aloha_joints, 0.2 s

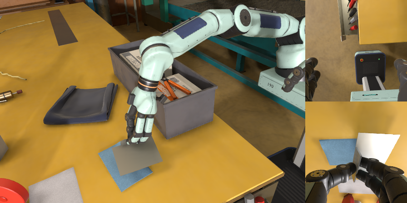R joints -11 70 5 33 -51 71 -94, 896 -86 114, 40 2 -92, -6 100 0, 0, tips 0 -11 175, 15 9 178, -15 10 178. L joints -17 11 -1 104 -45 85 89, 493 201 277, 0 0 -100, 0 -100 0, 152, tips 0 92 177, 15 -91 178, -15 -91 178. Torso joints 528. Camera 1013 456 611, -29 -78 -56, -91 40 -9
[-0.303, 0.188, -0.024, 1.819, -0.782, 1.488, 1.548, 1.00, 0.000, 0.092, 0.177, 0.015, -0.091, 0.178, -0.015, -0.091, 0.178, -0.196, 1.223, 0.095, 0.569, -0.887, 1.241, -1.634, 0.00, 0.000, -0.011, 0.175, 0.015, 0.009, 0.178, -0.015, 0.010, 0.178, 0.528]

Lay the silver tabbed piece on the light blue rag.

[-0.303, 0.188, -0.024, 1.819, -0.781, 1.489, 1.548, 1.00, 0.000, 0.092, 0.177, 0.015, -0.091, 0.178, -0.015, -0.091, 0.178, -0.187, 1.287, 0.070, 0.426, -0.894, 1.310, -1.650, 0.00, 0.000, 0.006, 0.168, 0.015, -0.005, 0.171, -0.015, -0.007, 0.171, 0.528]
